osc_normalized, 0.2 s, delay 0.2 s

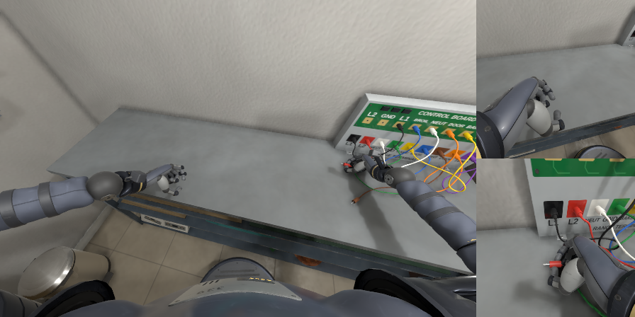R 538 -507 1, 37 43 -82, 76 -65 1, 5, tips 17 32 107, 18 60 109, 7 44 74, -10 40 66, -21 39 59. L 411 183 90, -10 -57 -82, -98 18 0, 13, tips 17 -27 107, 17 -67 107, 7 -44 74, -10 -40 66, -22 -39 60. Base. Head -2 52. Camera 125 -2 597, 62 -2 -79, -3 -100 0

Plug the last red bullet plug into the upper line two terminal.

[0.000, 0.000, 0.000, 0.000, 0.000, 0.000, 1.00, 0.000, 0.020, -0.014, 0.001, -0.023, -0.014, 0.000, 0.000, -0.006, 0.000, -0.003, -0.006, 0.002, 0.000, -0.006, 0.000, 0.000, 0.000, 0.000, 0.000, 0.000, 0.72, 0.000, 0.000, 0.000, 0.000, 0.000, 0.000, 0.000, 0.000, 0.000, 0.000, 0.000, 0.000, 0.000, 0.000, 0.000, 0.000, 0.000, 0.000, 0.000, 0.000]
